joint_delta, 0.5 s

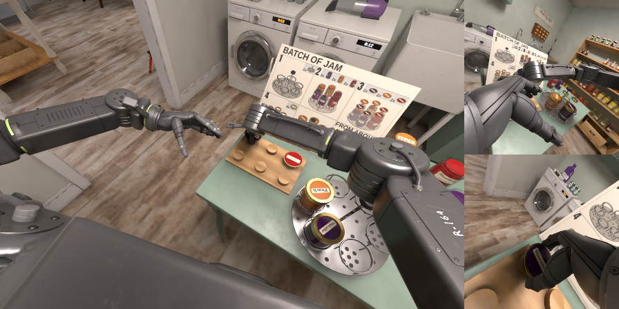R joints 73 -1 -99 63 41 -61 76, 595 93 46, 0 0 -100, 100 8 0, 56, tips 12 3 104, 20 73 105, 5 71 105, -8 35 52, -18 33 47. L joints 32 79 -49 115 153 -48 -14, 379 180 231, -49 -80 -34, -85 52 -1, 81, tips 13 11 103, 18 -85 105, 3 -89 106, -11 -90 103, -23 -85 87. Torso joints 791. Base. Camera 123 25 600, 54 17 -82, 30 -95 0

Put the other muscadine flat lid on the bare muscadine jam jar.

R554758515793512463500498t500502500i500499500m500500500r500500501l500500501 L500501500500501500500500t500500500i500496499m500500500r500500500l499497498 B500500500
